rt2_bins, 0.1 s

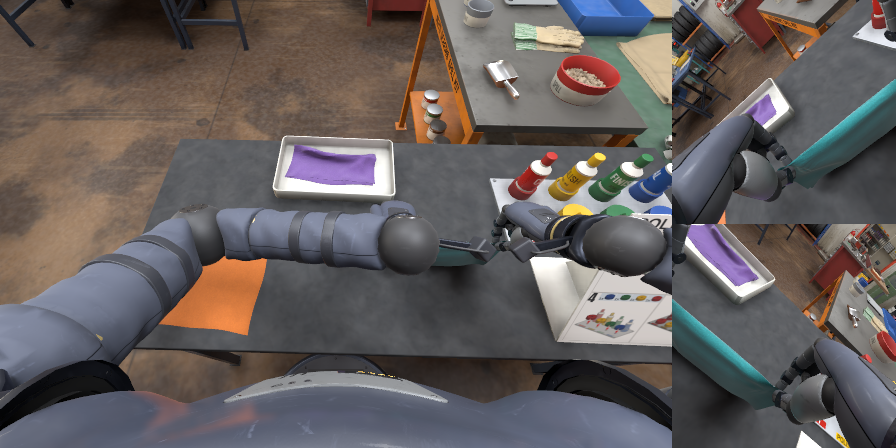R 373 -319 989, 0 0 -100, 99 11 0, 0, tips 15 40 123, 17 54 124, 7 45 63, -10 43 56, -22 42 51. L 375 -115 989, 0 0 -100, -99 12 0, 0, tips 15 -39 123, 17 -54 124, 7 -45 63, -10 -43 56, -22 -42 51. Base. Head 0 60. Camera 117 0 1505, 50 0 -87, 0 -100 0

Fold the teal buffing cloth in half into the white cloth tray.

0 132 134 131 128 128 128 255 128 128 128 128 128 128 128 128 128 128 128 128 128 128 128 132 134 131 128 128 128 255 128 128 128 128 128 128 128 128 128 128 128 128 128 128 128 128 128 128 128 128
